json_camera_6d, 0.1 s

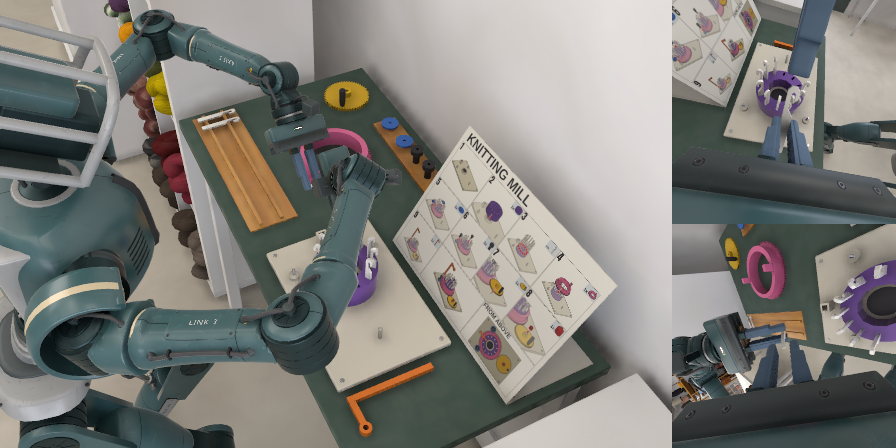R -21 -73 1297, -29 -1 96, 30 95 10, 17. L -47 -81 1370, 30 95 9, -91 32 -28, 11. Base. Camera 1143, 0 -67 -74
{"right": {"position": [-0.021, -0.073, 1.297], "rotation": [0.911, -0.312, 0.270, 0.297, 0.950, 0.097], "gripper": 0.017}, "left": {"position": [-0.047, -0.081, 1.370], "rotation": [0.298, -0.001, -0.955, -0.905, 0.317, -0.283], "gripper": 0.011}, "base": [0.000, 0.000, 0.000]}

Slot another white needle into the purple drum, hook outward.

{"right": {"position": [-0.022, -0.073, 1.301], "rotation": [0.909, -0.316, 0.270, 0.301, 0.949, 0.097], "gripper": 0.017}, "left": {"position": [-0.047, -0.081, 1.371], "rotation": [0.300, -0.001, -0.954, -0.904, 0.318, -0.284], "gripper": 0.000}, "base": [0.000, 0.000, 0.000]}
